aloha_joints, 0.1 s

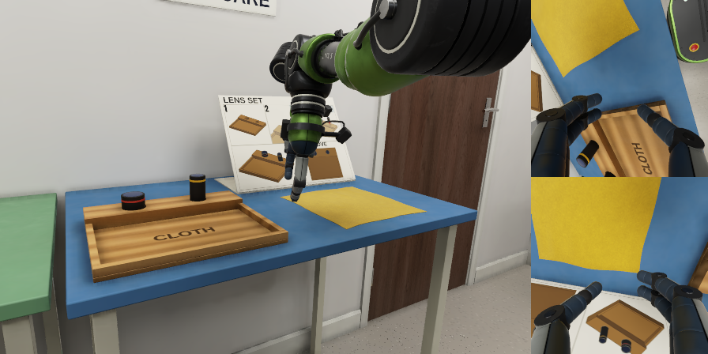R joints -31 38 42 -39 -90 -74, 612 16 121, 0 0 -100, -32 95 0, 47, tips 0 -33 145, 12 32 147, -12 32 147. L joints -13 -12 108 -8 -111 -12, 402 161 100, 39 -9 -92, -82 41 -39, 48, tips 0 33 146, 12 -32 147, -12 -32 147. Torso joints 771. Base. Camera -189 507 268, 88 -42 -22, -43 -90 2
[-0.234, -0.218, 1.883, -0.147, -1.938, -0.216, 0.38, 0.000, 0.033, 0.146, 0.012, -0.032, 0.147, -0.012, -0.032, 0.147, -0.539, 0.661, 0.739, -0.681, -1.571, -1.300, 0.38, 0.000, -0.033, 0.145, 0.012, 0.032, 0.147, -0.012, 0.032, 0.147, 0.771, 0.000, 0.000, 0.000]

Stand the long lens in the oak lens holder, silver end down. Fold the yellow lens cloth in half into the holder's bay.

[-0.235, -0.219, 1.884, -0.147, -1.939, -0.215, 0.38, 0.000, 0.034, 0.146, 0.012, -0.032, 0.147, -0.012, -0.032, 0.147, -0.507, 0.636, 0.761, -0.643, -1.677, -1.160, 0.38, 0.000, -0.033, 0.145, 0.012, 0.032, 0.147, -0.012, 0.031, 0.147, 0.771, 0.000, 0.000, 0.000]
